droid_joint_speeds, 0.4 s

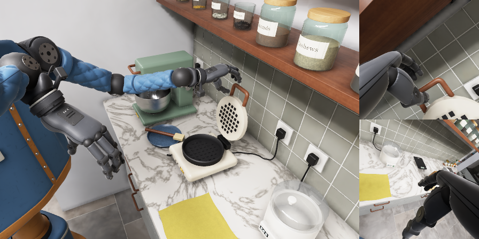R joints 110 11 -87 120 -106 98 -73, 365 25 1358, 0 0 -100, 100 0 0, 96, tips 17 -13 122, 29 106 123, 6 107 125, -18 107 121. L joints 20 47 -3 96 -15 -57 59, 576 610 1276, 51 47 -72, -51 -51 -70, 39, tips 17 -19 123, 26 -75 124, 6 -74 125, -15 -75 121. Torso joints 609. Camera 680 -292 1760, -27 76 -59, 94 34 0

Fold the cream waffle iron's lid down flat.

[0.00, 0.00, 0.00, 0.00, 0.00, 0.00, 0.00, 0.00, 0.000, 0.000, 0.000, 0.000, 0.000, 0.000, 0.000, 0.000, 0.000, 0.000, 0.000, 0.000, 0.15, -0.02, -0.06, -0.24, 0.00, 0.15, -0.02, 0.59, 0.000, 0.000, 0.000, 0.000, 0.000, 0.000, 0.000, 0.000, 0.000, 0.000, 0.000, 0.000, -0.001]
